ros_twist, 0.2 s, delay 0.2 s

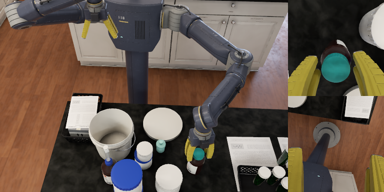R 351 -101 421, 0 0 -100, 14 -99 0, 110. L 724 387 131, 14 4 -99, 30 -95 1, 64. Camera 1308 242 1188, -64 -10 -77, -15 99 0

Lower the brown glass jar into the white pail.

right_twist: {linear: {x: 0.000, y: 0.000, z: 0.000}, angular: {x: 0.00, y: 0.00, z: 0.00}}
right_gripper: {position: 0.110}
left_twist: {linear: {x: 0.000, y: 0.000, z: 0.000}, angular: {x: 0.00, y: 0.00, z: 0.00}}
left_gripper: {position: 0.004}
